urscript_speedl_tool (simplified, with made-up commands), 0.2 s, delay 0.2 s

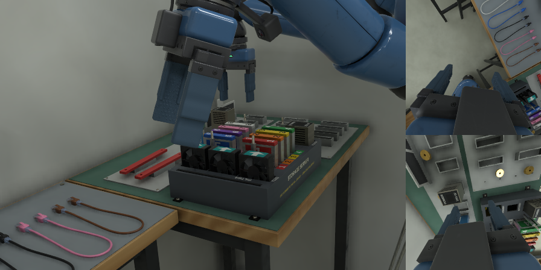R 74 216 1045, 0 100 -2, 84 -1 -55, 68. L -39 115 440, -33 94 -9, -29 -1 96, 94. Base. Camera 352, -2 29 96, 100 7 0

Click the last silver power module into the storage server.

right: speedl(in_tool([0.029, -0.072, 0.050, 0.00, 0.02, 0.00]), a=5)
right: rq_move(72)
left: speedl(in_tool([0.000, 0.000, 0.000, 0.00, 0.00, 0.00]), a=5)
left: rq_move(0)
set_base([0.000, 0.000, 0.00])
